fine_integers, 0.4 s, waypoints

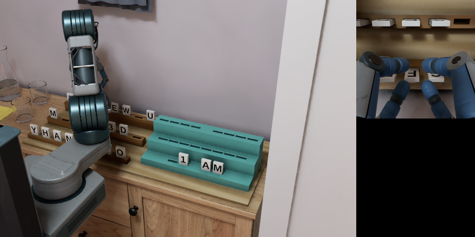R 559 221 163, 2 -1 -100, 70 71 1, 32, tips 0 -26 157, 26 0 157, 0 26 157, -26 0 158. Base. Camera -654 -722 917, 78 36 -51, 42 -91 -1
55937,22075,16278,11819,28915,16,3243,0,-2575,15718,2581,0,15730,0,2569,15724,-2594,0,15755,0,0,0

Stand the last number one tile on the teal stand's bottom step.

60984,38049,14763,11887,29064,-24,3250,0,-2580,15716,2592,0,15725,0,2580,15720,-2606,0,15751,1,0,-1
